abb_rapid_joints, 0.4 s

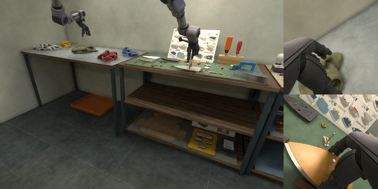R joints -29 59 77 78 -18 -13, 299 -656 873, 1 3 -100, 99 -17 1, 82, tips 15 -1 126, 25 95 127, 5 96 125, -12 43 56, -28 40 51. L joints 21 21 80 23 -65 -4, 592 425 984, 0 0 -100, -100 0 0, 96, tips 15 12 123, 26 -105 124, 5 -106 125, -16 -106 122, -40 -102 103. Torso joints 611. Base. Camera -929 -660 1141, 86 26 -43, 29 -96 1
T_ROB_R: MoveAbsJ [-29.3,58.9,77.4,77.5,-17.8,-12.8], vmax, fine, tool0;
T_ROB_R: g_MoveTo 81.8;
T_ROB_R: Set_thumb [15.0,-1.3,125.7];
T_ROB_R: Set_index [24.8,94.9,127.5];
T_ROB_R: Set_middle [5.0,96.1,125.4];
T_ROB_R: Set_ring [-11.8,42.6,55.5];
T_ROB_R: Set_little [-27.7,40.1,50.7];
T_ROB_L: MoveAbsJ [21.2,21.2,80.2,22.6,-65.1,-3.9], vmax, fine, tool0;
T_ROB_L: g_MoveTo 96.0;
T_ROB_L: Set_thumb [15.0,12.0,123.1];
T_ROB_L: Set_index [25.9,-105.4,124.4];
T_ROB_L: Set_middle [5.0,-106.2,125.3];
T_ROB_L: Set_ring [-16.1,-106.3,121.7];
T_ROB_L: Set_little [-39.7,-102.0,103.2];
Set_torso [611.3];
Set_base [0.0,0.0,0.0];

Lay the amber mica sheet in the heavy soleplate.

T_ROB_R: MoveAbsJ [-20.5,58.0,64.4,96.7,-24.4,-36.9], vmax, fine, tool0;
T_ROB_R: g_MoveTo 67.4;
T_ROB_R: Set_thumb [15.0,7.2,126.8];
T_ROB_R: Set_index [25.9,95.3,127.3];
T_ROB_R: Set_middle [5.0,89.0,125.4];
T_ROB_R: Set_ring [-11.6,42.6,55.4];
T_ROB_R: Set_little [-27.3,39.4,51.1];
Set_base [0.0,0.1,0.0];
